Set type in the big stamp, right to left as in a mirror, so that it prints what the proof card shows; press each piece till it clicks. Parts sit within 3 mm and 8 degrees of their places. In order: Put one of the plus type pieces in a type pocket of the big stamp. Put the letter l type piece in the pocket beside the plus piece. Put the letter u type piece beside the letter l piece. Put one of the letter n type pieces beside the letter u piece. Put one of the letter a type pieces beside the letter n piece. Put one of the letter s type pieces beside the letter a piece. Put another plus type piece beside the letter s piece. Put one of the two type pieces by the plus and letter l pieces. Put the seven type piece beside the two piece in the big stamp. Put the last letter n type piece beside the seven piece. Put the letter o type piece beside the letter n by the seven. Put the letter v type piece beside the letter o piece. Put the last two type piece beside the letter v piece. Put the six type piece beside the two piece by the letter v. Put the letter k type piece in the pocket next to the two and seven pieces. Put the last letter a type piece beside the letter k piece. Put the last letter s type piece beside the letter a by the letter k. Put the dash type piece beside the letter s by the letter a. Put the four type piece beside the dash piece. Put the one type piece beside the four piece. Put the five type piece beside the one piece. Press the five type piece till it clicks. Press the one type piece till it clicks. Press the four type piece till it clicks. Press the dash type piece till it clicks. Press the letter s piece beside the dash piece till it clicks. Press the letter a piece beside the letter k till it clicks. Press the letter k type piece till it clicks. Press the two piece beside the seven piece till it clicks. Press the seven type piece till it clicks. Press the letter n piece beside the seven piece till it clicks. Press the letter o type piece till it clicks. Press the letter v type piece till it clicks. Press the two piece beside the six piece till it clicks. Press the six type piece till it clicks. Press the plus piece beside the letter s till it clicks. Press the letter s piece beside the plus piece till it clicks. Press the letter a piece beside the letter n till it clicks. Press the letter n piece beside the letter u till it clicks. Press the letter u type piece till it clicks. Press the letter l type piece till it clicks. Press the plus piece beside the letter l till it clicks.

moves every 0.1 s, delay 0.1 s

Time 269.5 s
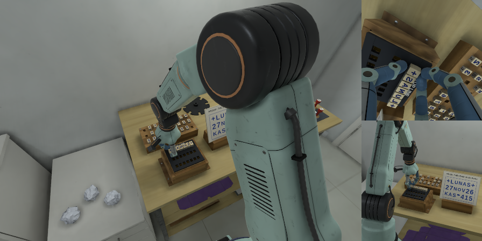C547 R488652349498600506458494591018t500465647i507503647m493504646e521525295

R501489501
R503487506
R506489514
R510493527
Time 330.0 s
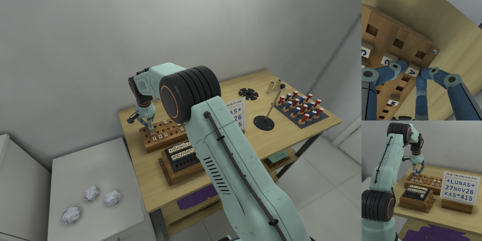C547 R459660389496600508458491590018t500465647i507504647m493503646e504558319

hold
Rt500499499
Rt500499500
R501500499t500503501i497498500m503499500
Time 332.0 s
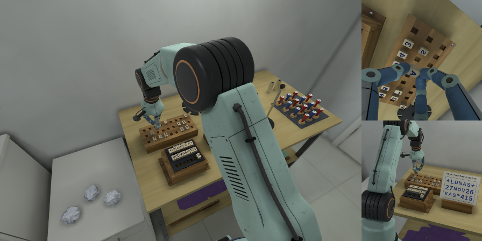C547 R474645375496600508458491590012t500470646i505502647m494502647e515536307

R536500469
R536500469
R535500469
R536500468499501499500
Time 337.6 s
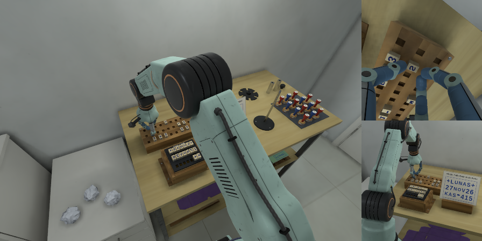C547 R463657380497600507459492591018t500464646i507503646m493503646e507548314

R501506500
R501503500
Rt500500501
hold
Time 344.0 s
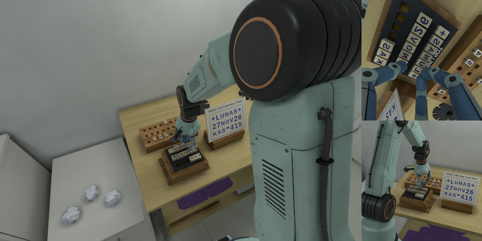C547 R504646359497600506457493590018t500465647i507503646m493503646e529525298

R489500544
R489500544
R489501543
R489506542
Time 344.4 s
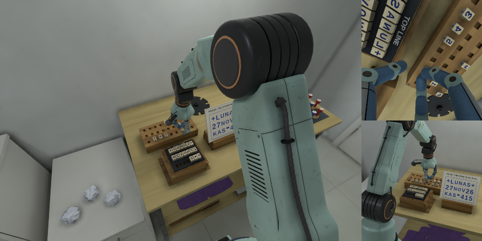C547 R499646379497600507458493591018t500465647i507503646m493503646e525534309

R490512539501500501500
R493520529
R496524518
R498521508
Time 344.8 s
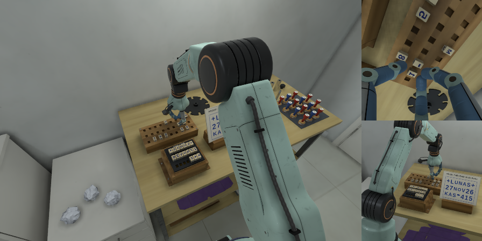C547 R496653393497600507458493590018t500465647i507503646m493503646e522546319

R499516502
R500511500
R500507500
R500503500
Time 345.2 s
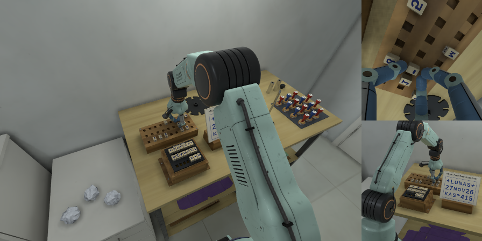C547 R495659395496600507458492590018t500465647i507503646m493503646e521549321

Rt500499500
hold
Rt500498500
Rt500504500i496499500m503499500
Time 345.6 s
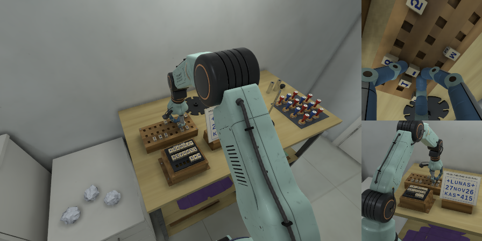C547 R495660395496600507458492590018t500466646i507503646m493503646e521549321

R501500498
R501500497501500500500t500504500i497499500
Rt500504500
Rt500502499i495498497m505498497
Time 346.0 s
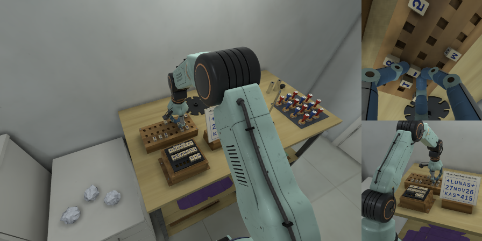C547 R495660394496600508458491590015t500469646i506503647m493503647e522548321

Rt500505499i491495495m509495495
Rt500508497i487493492m513493492
R500498500
R500494500t500508497
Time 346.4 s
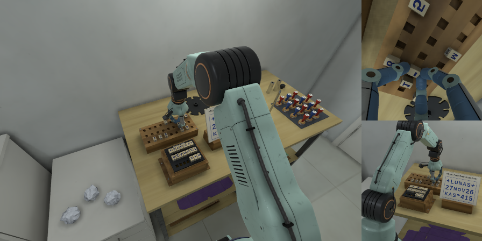C547 R495660394496600508458491590013t500470646i506502647m494502647e522548321

R500489500
R500485498
R501479493t500508498
R503474487
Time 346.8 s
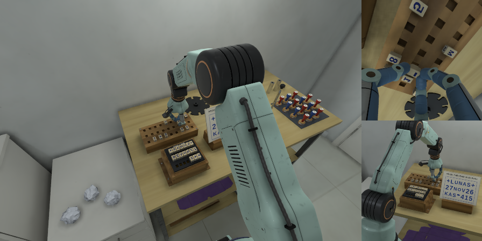C547 R495654393496600508458491590012t500470646i505502647m494502647e523544318

R505476475
R506483463499501500500
R507491458
R507498457
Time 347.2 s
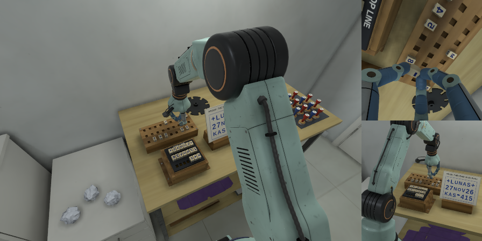C547 R498645381496600508459491591012t500470646i505502647m494502647e526532307

R507500456
R508500455
R508500456
R508500456
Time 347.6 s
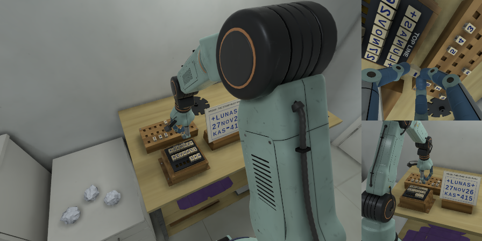C547 R501645364496600508459491591012t500470646i505502647m494502647e528525298

R507500457
R507502458
R506507467
R504511478
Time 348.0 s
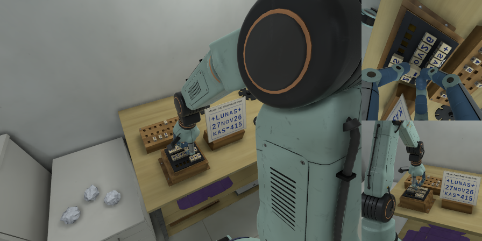C547 R505646343496600508459491591012t500470646i505502647m494502647e531517285

R502510490
R500507497499500500500
hold
R500501501
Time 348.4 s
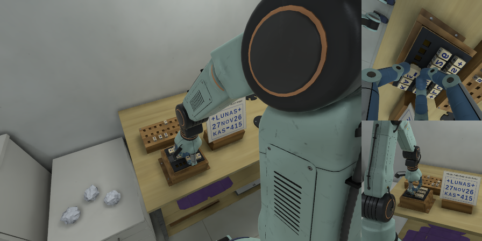C547 R506649338497600508459492591012t500470646i505502647m494502647e531518286

hold
hold
R500502501498499499500
R501504501496499499500
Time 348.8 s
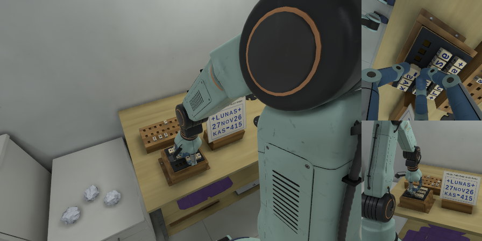C547 R505650339497600506458493591012t500470646i505502647m494502647e530518287

R501504501
R500503501
R500503500
R500503500
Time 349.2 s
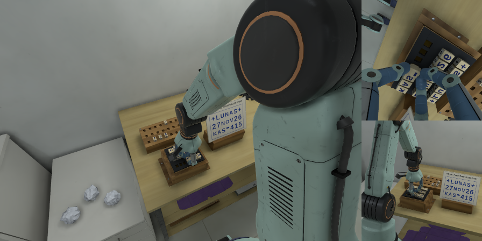C547 R506651339497600504458495591012t500470646i505502646m494502647e530519289

hold
hold
hold
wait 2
R500502499
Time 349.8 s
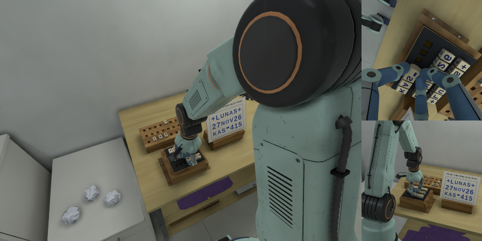C547 R506651339497600504458495591012t500470646i505502646m494502647e530519289

hold
hold
hold
hold
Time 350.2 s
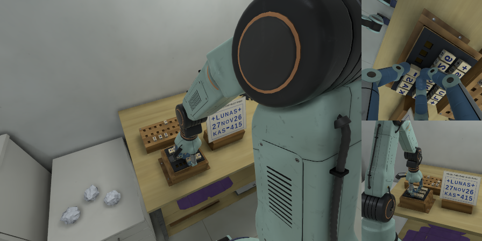C547 R506652339497600504458495591012t500470646i505502646m494502647e530519289

Rt500495500i501501499m500501499
Ri501501500
Rt500495500i500501499
Rt500497500m501500499
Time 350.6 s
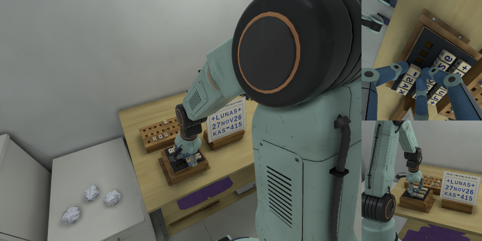C547 R506652339497600504458495591017t500466646i507503646m493503646e530519289

Rm502500499
hold
hold
hold
hold
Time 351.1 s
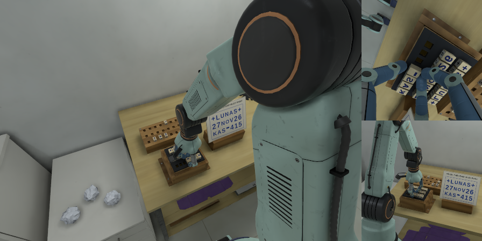C547 R506652339497600504458495591019t500464646i507504646m493504646e530519289

R500494500
R499488501
R495487505
R490489512
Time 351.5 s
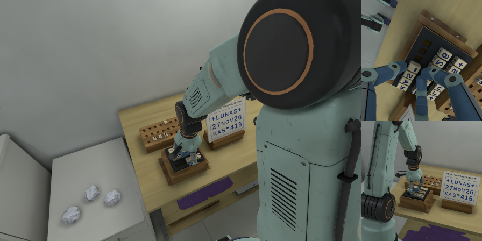C547 R505649339497600504458495591019t500464646i507504646m493504646e530518287

R480494522501500500500
R472498531
R469500535501500500500
R469500535
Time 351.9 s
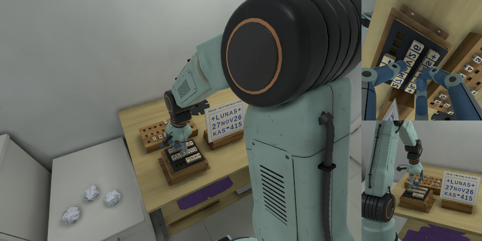C547 R494646352498600505458495591019t500464646i507504646m493504646e525523294

R470500534502500501500
R470501534
R470506534
R471512532501500501500
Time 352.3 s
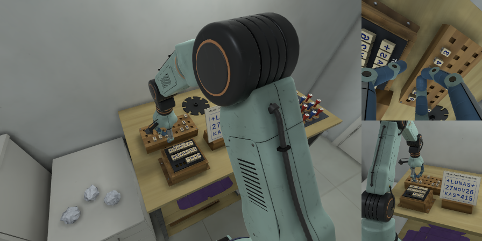C547 R480647367497600506458493591019t500464646i507504646m493504646e518532303

R479519524502500501500
R488524514
R495521506
R499516502
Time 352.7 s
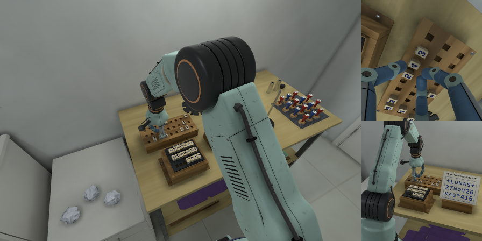C547 R474656374497600507458492591019t500464646i507504646m493504646e513541310

R500511500
R500507499
hold
R500501500
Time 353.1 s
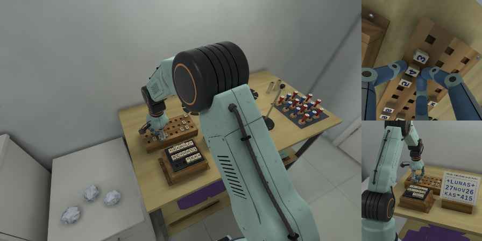C547 R474660374496600508458491591019t500464646i507504646m493504646e512542311

hold
hold
R501500499t500504500i496498500m503498500
R501500498
R501500498t500504500
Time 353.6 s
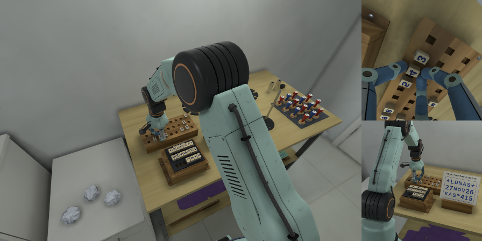C547 R474660374496600508458491590016t500467646i506503647m493503647e512542311

Rt500504500
Rt500505500i498500499m502500499
Rt500501500i497499499m503499499
R500498500t500503499i493496496m507497496
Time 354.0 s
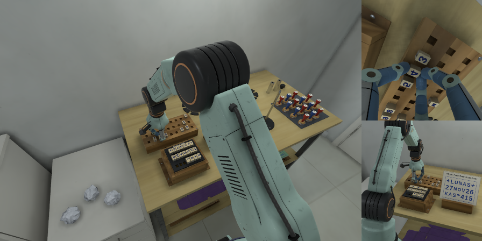C547 R474660374496600508458491590014t500470647i506504648m493504648e512542311

R500495500t500506497i489493493m511494493
R500490500t500509497i487493492m514493492
R501485499
R504478495
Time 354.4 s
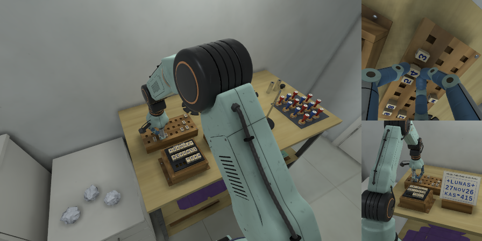C547 R474657373496600508458491590012t500470646i505502647m494502647e513541310

R508474489
R515476480
R522483471
R525491466
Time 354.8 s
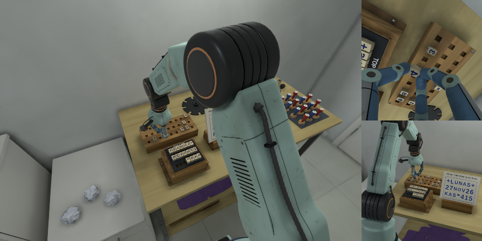C547 R479647367496600508458491590012t500470646i506502647m494502647e517533304

R526497465
R527500465
R527501464
R526500464
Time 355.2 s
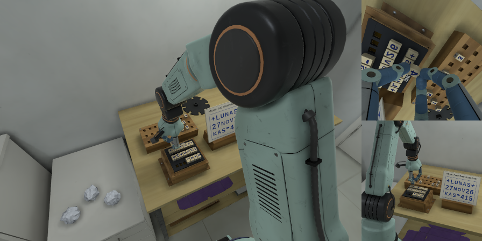C547 R491645352496600508458491590012t500470646i506502647m494502647e524523293

R525501466
R520506474
R513511483
R506510492
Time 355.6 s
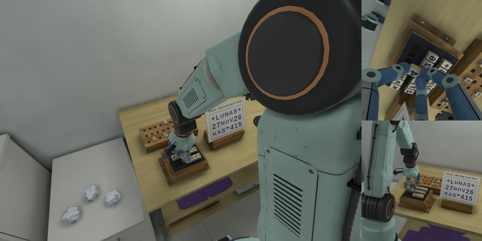C547 R501647339496600508458491590012t500470646i506502647m494502647e530517285

R501507498499500500500
R500504499
hold
hold
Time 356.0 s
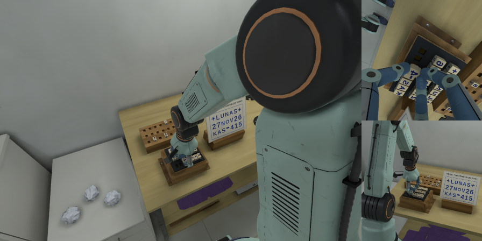C547 R502650337496600507458492591012t500470646i506502647m494502647e530518286

hold
R500502501498501499500
R500504501496502498500
R500504501497501498500
R500503501
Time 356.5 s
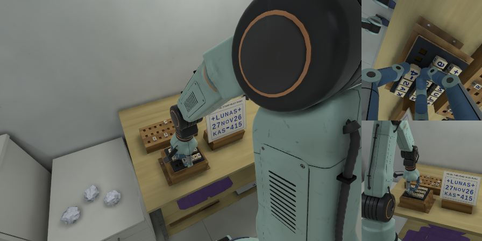C547 R502651337498600504460496591012t500470646i506502647m494502647e529519288

R501503500
R500503500
R500502500
hold
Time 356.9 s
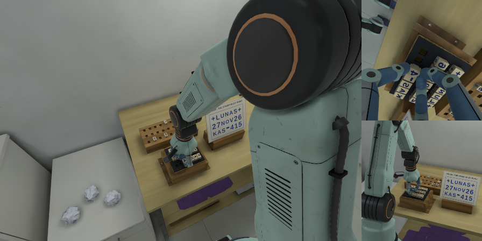C547 R502652337498600504460496591012t500470646i506502647m494502647e528520289

hold
hold
hold
Rt500494500i501502500m499502500
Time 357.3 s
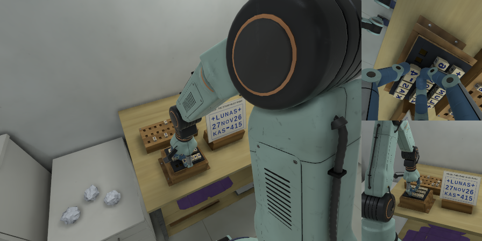C547 R502652337498600504460496591012t500470646i506502647m494502647e528520289

Rt500495500
Rt500495500
Ri499501499m501501499
Rt500499500m501500499
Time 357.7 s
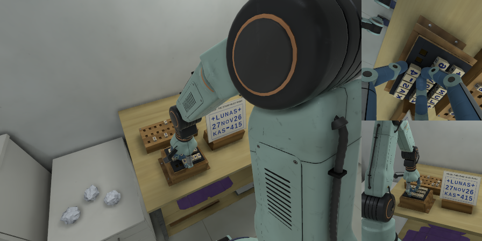C547 R502652337498600504460496591018t500465646i507503647m493503647e528520289

hold
Ri498500499m502500499
hold
hold
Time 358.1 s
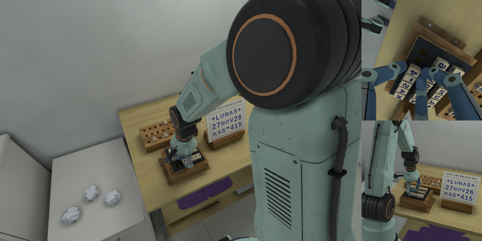C547 R502652337498600504460496591018t500465646i507503646m493503646e528520289

hold
R500494500
R500488501
R500487507
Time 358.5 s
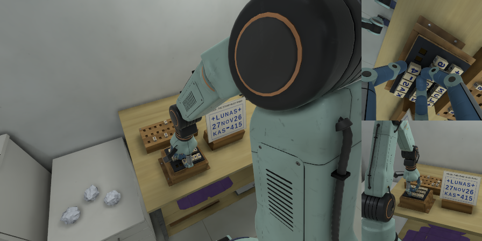C547 R502649337498600504460496591018t500465646i507503646m493503646e529519287

R500490516
R500494531501500500500
R500498543
R500500548501499501500
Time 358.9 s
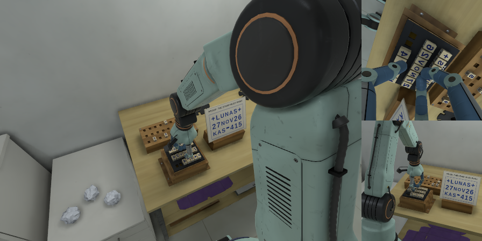C547 R502646347498600504460495591018t500465646i507503646m493503646e529520289

R500500550
R500500549502500500500
R500500549
R500500548
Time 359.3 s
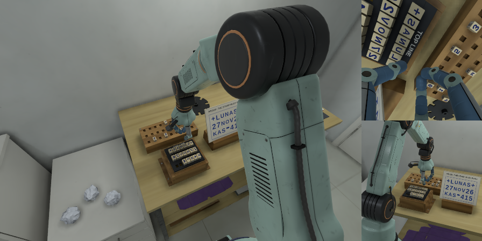C547 R502646369498600505459494591018t500465646i507503646m493503646e527527301

R500501549
R500506548502500501500
R499512544
R499519531
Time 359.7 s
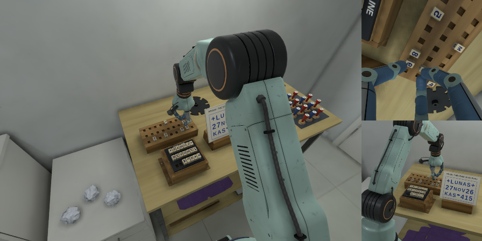C547 R501649392497600506459493591018t500465646i507503646m493503646e525542317

R500524519502500500500
R500521509
R500516502
R499511500
